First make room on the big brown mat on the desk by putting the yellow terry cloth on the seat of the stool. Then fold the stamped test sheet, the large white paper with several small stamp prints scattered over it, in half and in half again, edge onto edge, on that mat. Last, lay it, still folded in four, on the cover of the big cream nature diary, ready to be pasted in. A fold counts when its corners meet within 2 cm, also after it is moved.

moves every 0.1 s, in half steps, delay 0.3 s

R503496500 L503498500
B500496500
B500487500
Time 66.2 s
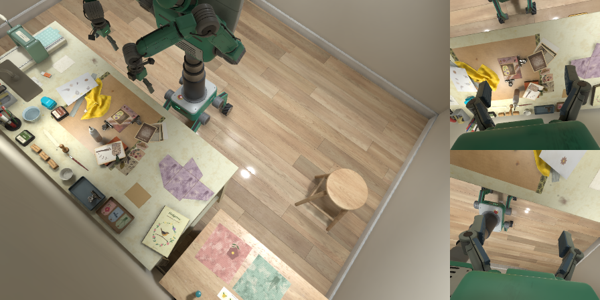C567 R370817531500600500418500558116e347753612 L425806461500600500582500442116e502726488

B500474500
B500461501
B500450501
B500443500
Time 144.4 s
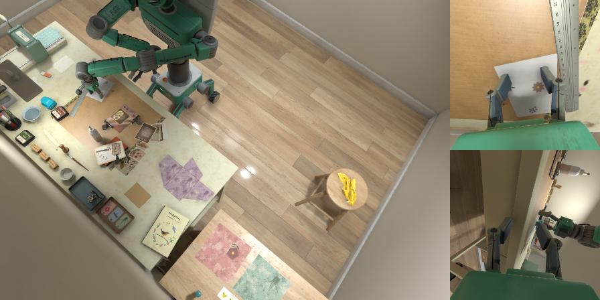C567 R392882523441534427478406474046e352820560 L343881490500600500408500539056e426817508

L555500497501518499500
L558500499501520499500
L558500505503520497500
L556498514503516497500
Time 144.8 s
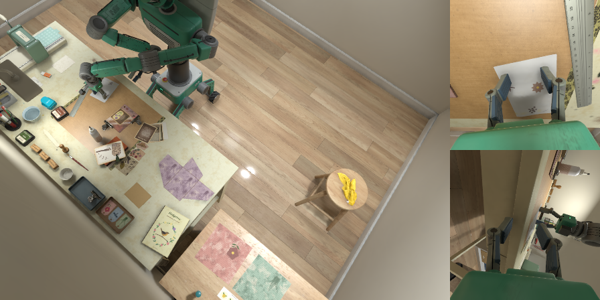C567 R392882523441534427478406474046e352820560 L350881490500600500411500546056e433809500

L552498521501512499500
L549498527501508499500
L545498531503504497500
L541498535
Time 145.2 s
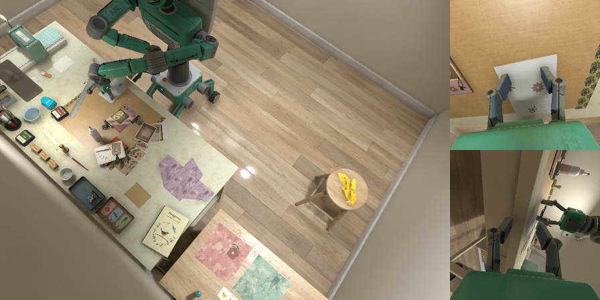C567 R392882523441534427478406474046e352820560 L362881491501600501418500557056e442800492

L540498540501502499500
L540498540503504497500
L538498538
L538498538501502499500
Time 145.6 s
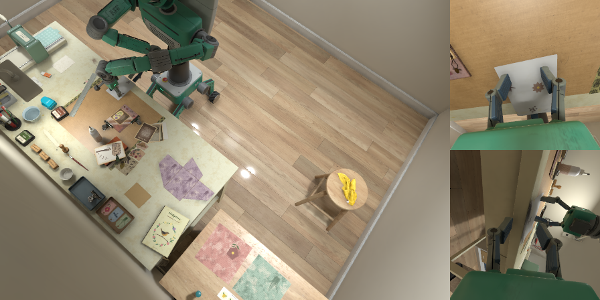C567 R392882523441534427478406474046e352820560 L371881497501600502420500561056e448793490

L535498536501502499500
L528498529501502499500
L518498519
hold
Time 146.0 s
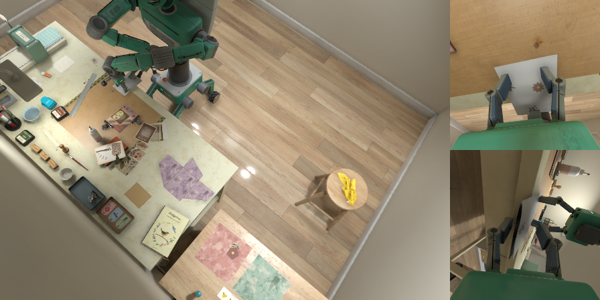C567 R392882523441534427478406474046e352820560 L379881505502600503422500562056e452787490

L503498503501500499500
hold
hold
R503498503500500500490
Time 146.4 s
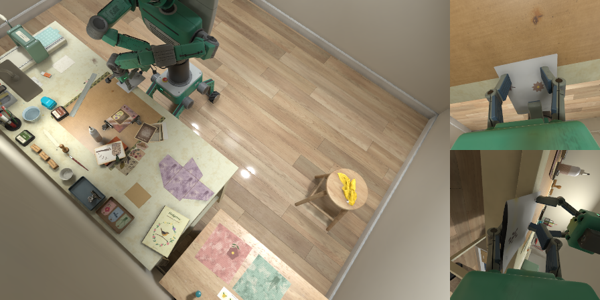C567 R392882523441534427478406474046e352820560 L384881510503600503422500563056e454784491

R503500503500498500479e507488498
R504500504e511480497
Re514482497
R502498504
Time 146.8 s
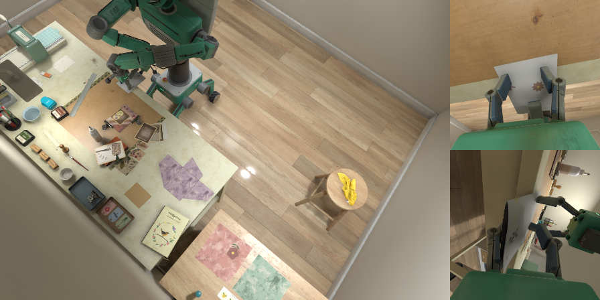C567 R392882523441534427478406473046e352820560 L384881510503600504422500563056e454785490

hold
hold
R501498501500500500475
Re503492500
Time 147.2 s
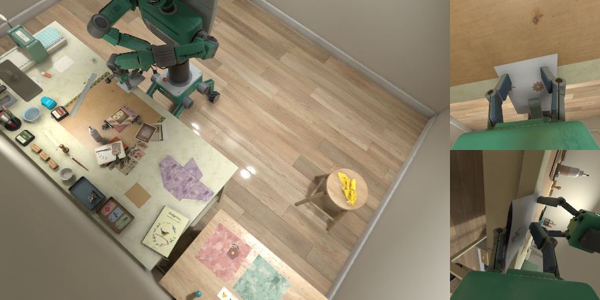C567 R392883523441534427479406473025e355817559 L384881510503600504422500563056e454785490

Re510482498
R501496501
hold
Re499494501
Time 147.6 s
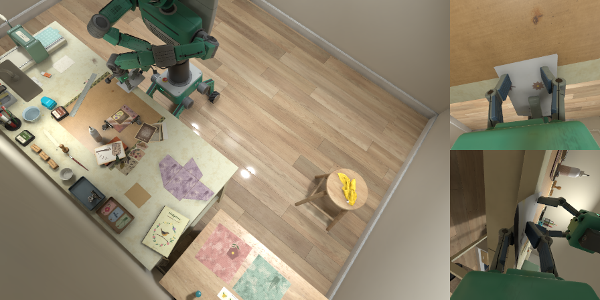C567 R392883523441534427479406473003e355816559 L384881510503600504422500563056e454785490

Re508486500
Re513482498
Re513482498 L501494499500500500505
Re511482500 L503474491
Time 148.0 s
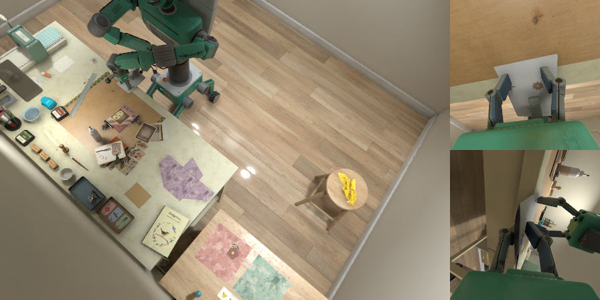C567 R392883523441534427479406473002e357814559 L384881510503600504422500563056e454785490

Re511484500 L505450477500500500508
L510436454
L515436434503500497500
L518448419507500496500
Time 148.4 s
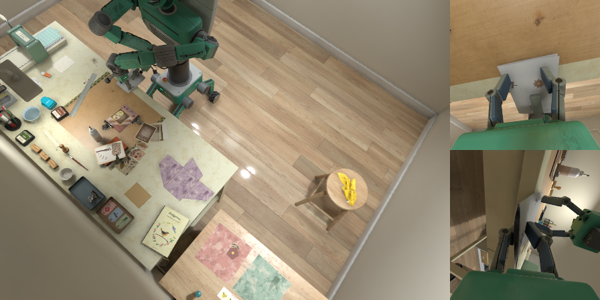C567 R392883523441534427479406473002e360810558 L384878508503600504422500563058e455784490

R500498500501500499500 L519458409507500496500
R496490496508500494500e493468513 L522464406505500494500
R491478492515502490500e485442525 L522466406505502494500
R488468489522502482500e460440540 L522466409505502494500
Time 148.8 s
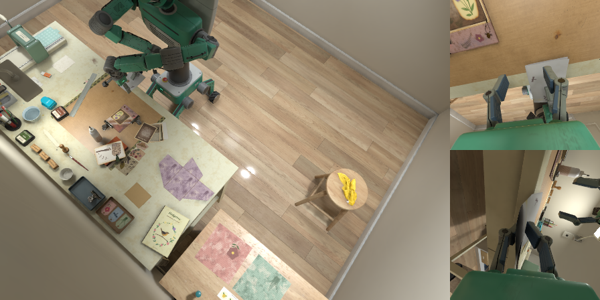C567 R392883523441534427478406473002e361809558 L387866492505600508422499563064e463782485

R485462486526500478500e438450552 L521466410504500496500
R485460484529500475500e430462558 L516470424504500496500
R487462485529500475500e438474555 L512478443
R485464484527500476500e442482550 L506486470500500497500
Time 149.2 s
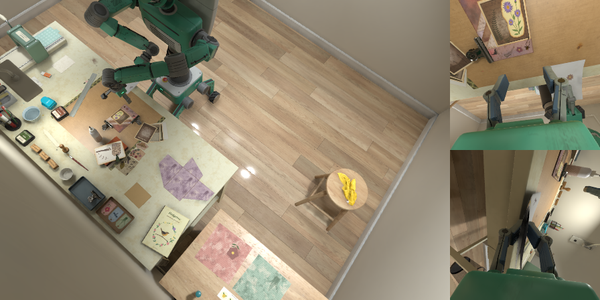C567 R390878521445549433469413461003e357800563 L392858471509599512423499564064e469786479

R485466484527498476500e451492544
R484472482527500476500e456502536
R482476484529500475500
R484478482529500475500
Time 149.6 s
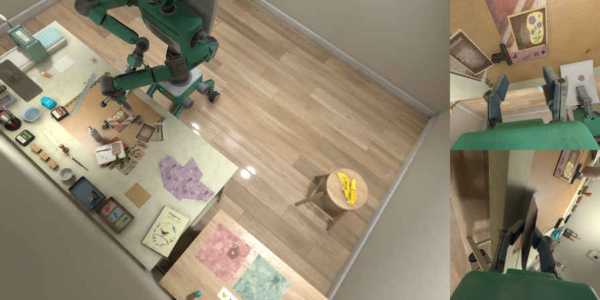C567 R387871517456572446455431444002e344793575 L394855460511598515423499564064e469789477

R484478482529500478500
R484478482529500478500
R485478484527500476500e484528499
R485476484527500476500e488534492
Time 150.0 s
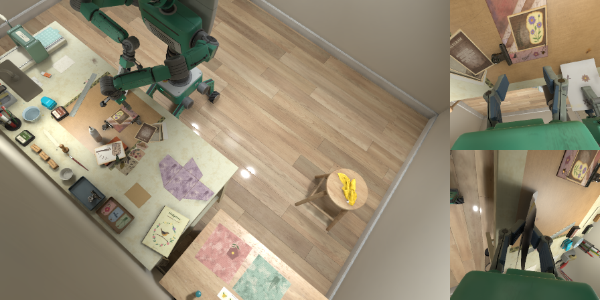C567 R384866512471589464444454431002e336793581 L394855460511598514423500564064e469789477

R484478482529500478500
R484480482529500478500
R485486484527500476500
R485492484527500476500
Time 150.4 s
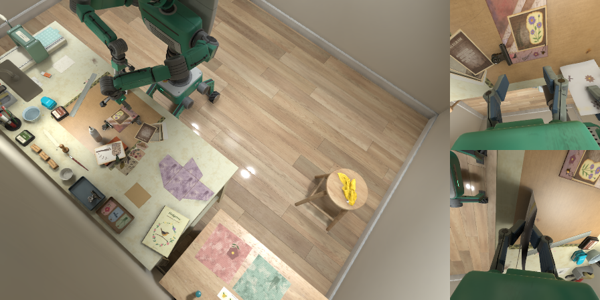C567 R380861508488598485438481424002e334798582 L394855460511598514423500564064e469789477

R487500485529500478500
R487504485529500478500e524544462
R487508485526500478500e527550459
R487514485523500481500
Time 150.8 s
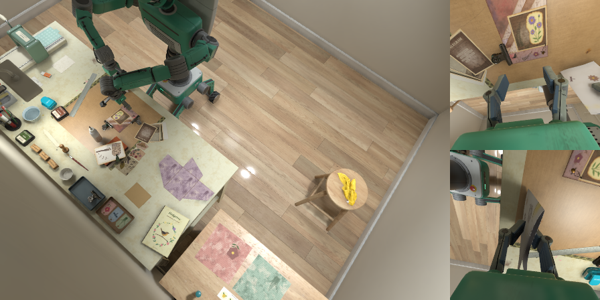C567 R377859504506600507437509423002e335803577 L394855460511598514423500564064e469789477

R485518484517500488500
R482524481504500498500
R481530479492500506500
R484524485481500515500
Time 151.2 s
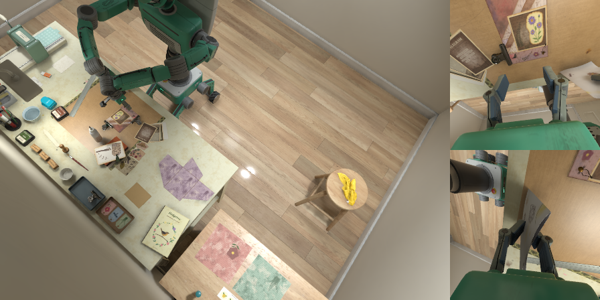C567 R373862500521594526440533427002e341812569 L394855460511598514423500564064e469789477

R490516493475500521500
R494510497471500522500e474486522
R496510496470500524500
R496508496470500524500
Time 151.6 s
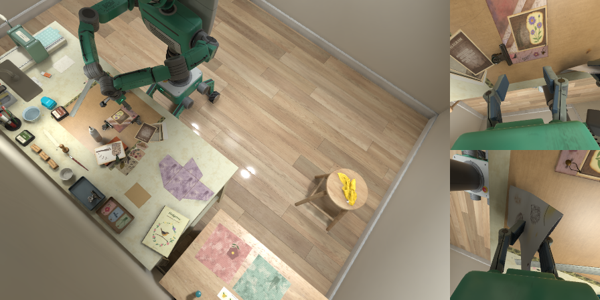C567 R370868495515597519439524425002e343814568 L394855460511598514423500564064e469789477

R496508499471500522500 L499498504
R499510501471500522500e485484519 L484502518
R499510501470500524500e489486515 L466510534
R499508501470500524500e493484513 L448516547501500499500
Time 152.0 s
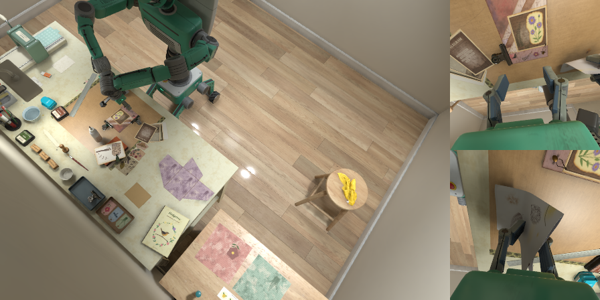C567 R369871494497600497437495423002e337809573 L394855460511598514423500564064e469789477

R499508501471500522500e497484509 L437518556
R502508504473500524500e502486504 L433520563501500499500
R502508504471500525500e506488500 L434520562
R503508506470500524500e508492497 L434522562501500499500
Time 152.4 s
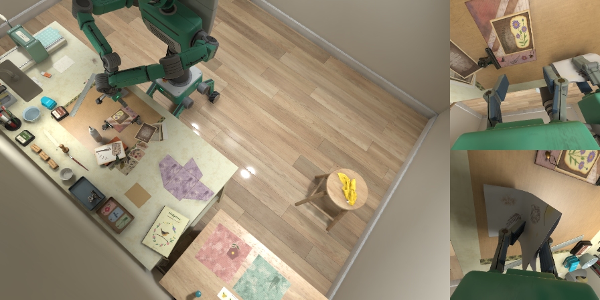C567 R369873494480595475440467427002e335804577 L385858468512598515423500563064e462791480

R503508506471500522500e510496493 L434520559
R503508506471500522500e512498490 L445518550
R503508506471500525500e515506484 L460512540501500501500
R506510505471500525500 L481506523
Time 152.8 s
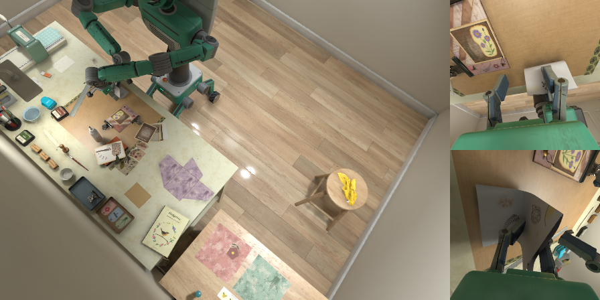C567 R369876495464582455448442437002e336801578 L370863481513598516423500564064e448797488

R506510505473500524500 L496500507
R506506505477500519500
R504504504481500515500
R503500503489500509500
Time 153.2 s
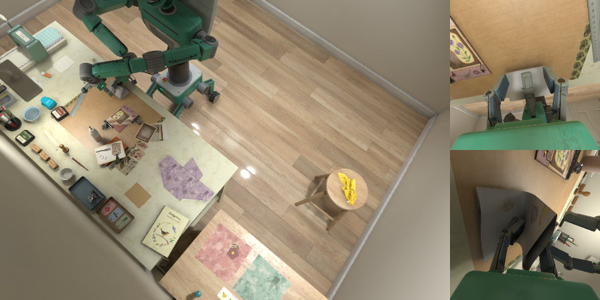C567 R369878496451562439461422451002e339801574 L363866488513598517423500564064e439802495

hold
hold
hold
L515516514
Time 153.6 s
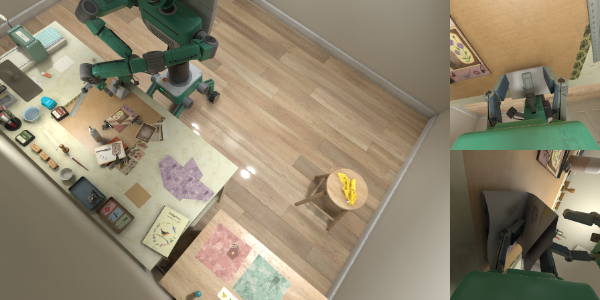C567 R370879496446550433468414461002e343803571 L363866488513598517423499564064e439802495

L526536527
L529546530499500499500
L522546523
R501498501 L515540516
L509534508
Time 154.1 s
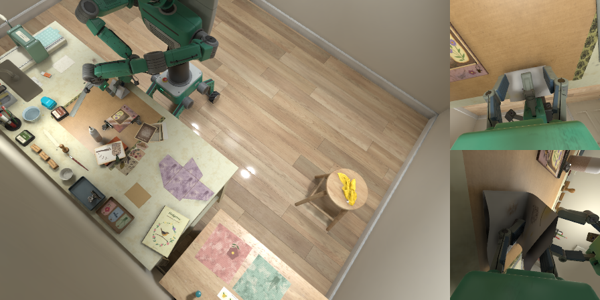C567 R370879496446550433468414461002e343803571 L365870490513598517423500564064e441801492

L506526505
L504520504
L504518501
hold
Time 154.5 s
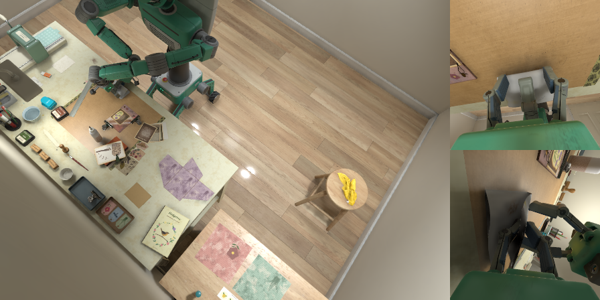C567 R370880496446551433468414461002e343803571 L369880494514598516423500564064e443802491

hold
R501496501499502501510
R503494506
R509492511500500500500
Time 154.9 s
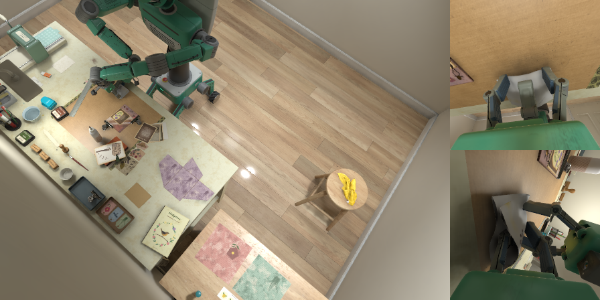C567 R370880496446551433468414461002e343803571 L369881494514598516423500563063e443802490

R513490518
R522490529e500500500
R530494536e503502497
R533494538e508500494
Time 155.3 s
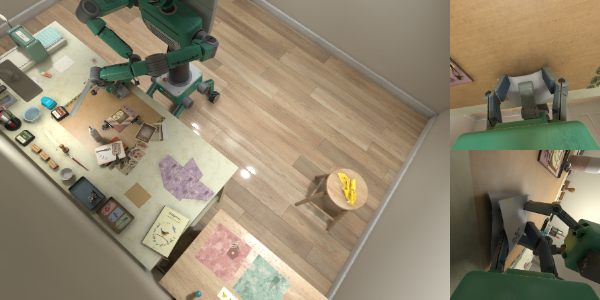C567 R371879497445550433468414461004e343803571 L369881494513598516423500563062e443802490

R533494538e512498492
R531494540e512498492
R533492541500500500508e512498492
R543492551e519500488
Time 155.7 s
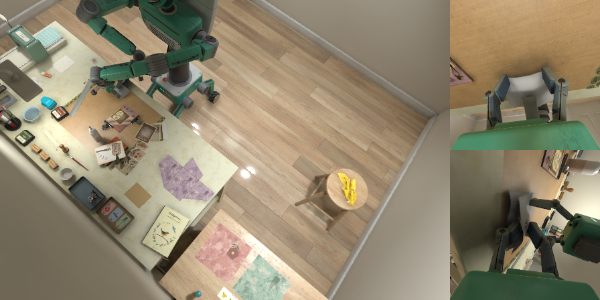C567 R377878504446550433468414461013e344802570 L369881494513598516423500564062e443802490

R552492562500502500517e537490480
R559492569e561472475
R558498567500502503537e573472472
R540516548e551496474
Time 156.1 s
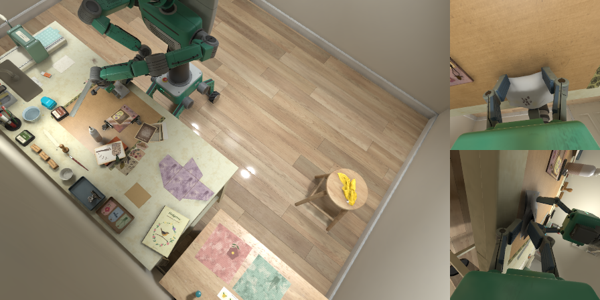C567 R385877514446550433468413461013e347801568 L369881494513598516423500564062e443802490

R521530525e529522478
R507522510
hold
hold
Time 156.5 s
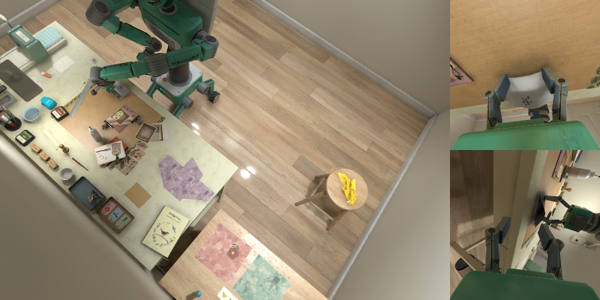C567 R396877527445549433469413462054e361798562 L369881494513598516423500563062e443802490

hold
hold
R500500500
R497500500
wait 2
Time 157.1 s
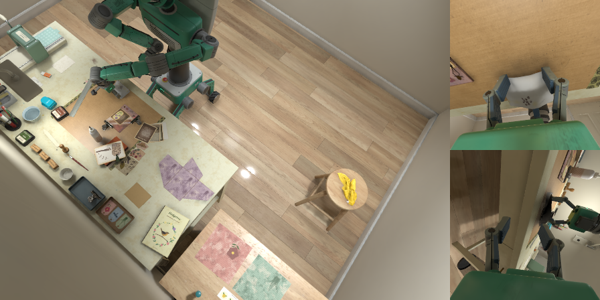C567 R397880529444549433469413462054e362800561 L369881494513598516423500563062e443802490

R500498500
hold
L501510501
L501516501
L503520503
L503524503
L503528503
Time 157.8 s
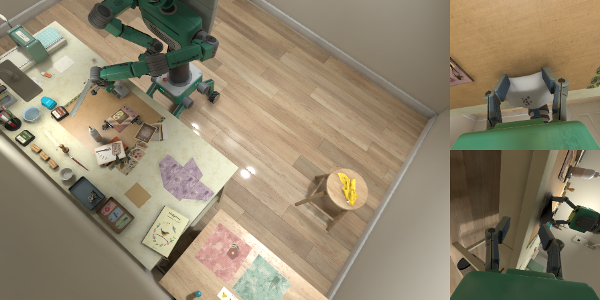C567 R397881529444549433469413462054e362800561 L369881494513598516423500563062e443802490

hold
L504530504
hold
hold
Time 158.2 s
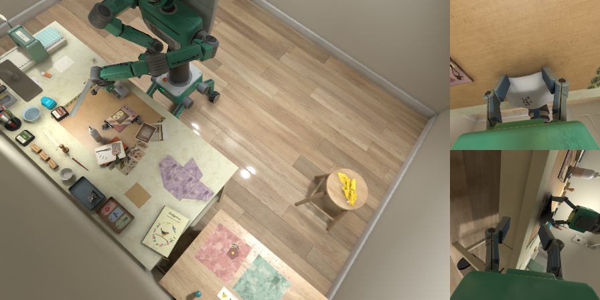C567 R397881529444549433469413462054e362800561 L369881494513598515423500563063e442802490

L503514503500500500500
L503498503499500501496
L501476501497500503500
L501454501493500504490
L503448503490500507490
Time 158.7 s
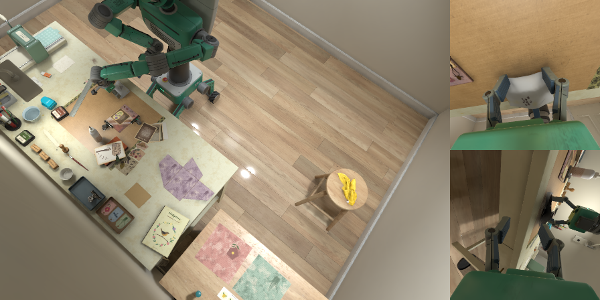C567 R397881529444549433469413462054e362800561 L369881494512598515423500563062e443802490

L504458504489500509460
L504468504490500507460
L502474504495500506464
L500484503497500503500
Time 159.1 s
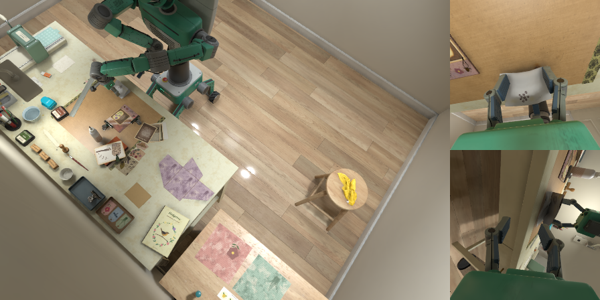C567 R396881528444550433469413462054e362800561 L369874494509599510423500563054e446795491

L501492501
hold
hold
hold
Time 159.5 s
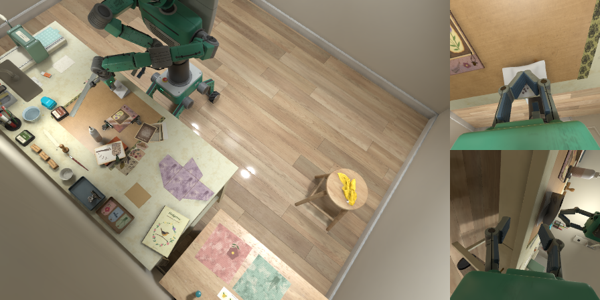C567 R396881528444550433469413462054e362800561 L369869495504600505423500563000e448789492

hold
L500498503
L499498504
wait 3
L504510501497500503500
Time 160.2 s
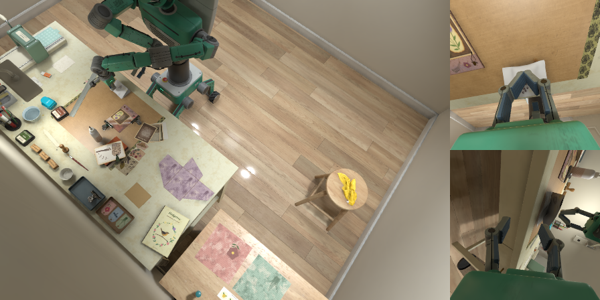C567 R396881528444550433469413462054e362800561 L369869495504600505423500564000e448789492

L506524503496500504500
L507532504496500504500
L506536505496500504500
L506532505
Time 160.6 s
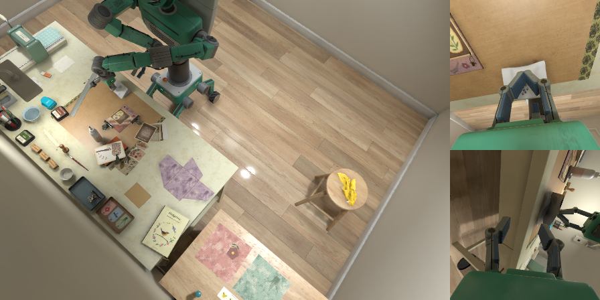C567 R396881528444550433469413462054e362800561 L370871495503600504423500564000e448789492

L506526505
L506520505
L503514506
L502506504
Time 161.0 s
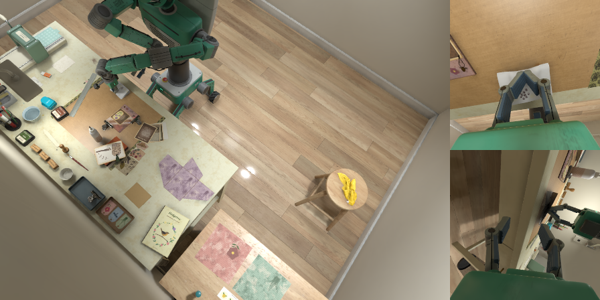C567 R396881528444550433469413462054e362800561 L371879496501600502423500564000e448790492

hold
hold
hold
L500506503
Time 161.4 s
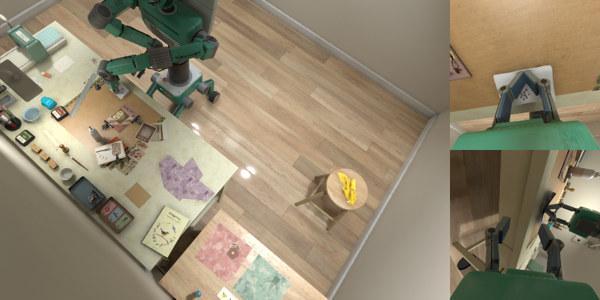C567 R397881528444549433469413462054e362800561 L371881496501600502423500563000e448791491

L500512503
L502516504500502500500
L500518503
hold
L502520504
hold
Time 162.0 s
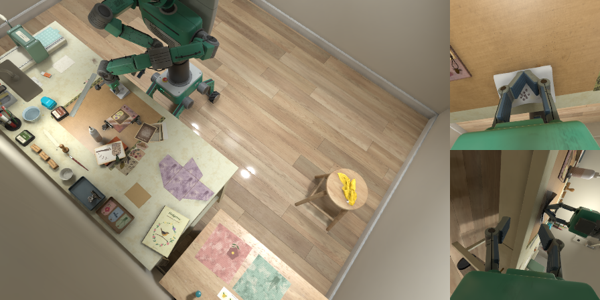C567 R397881528444549433469413462054e362800561 L371881496500600501423499564000e448791491

hold
L500506503
L501490501
L506472497500502497500
L512458490
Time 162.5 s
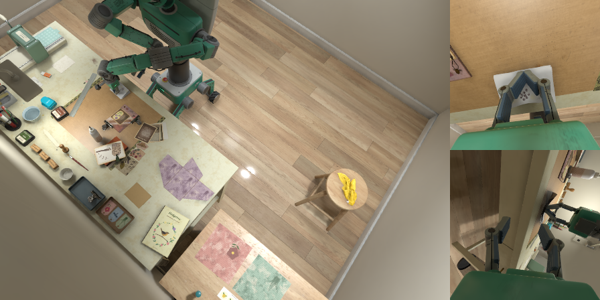C567 R397881528444549433469413462054e362800561 L371881496500600501423499564000e448791492

L525470476
L537494469
L529514478
L513522495
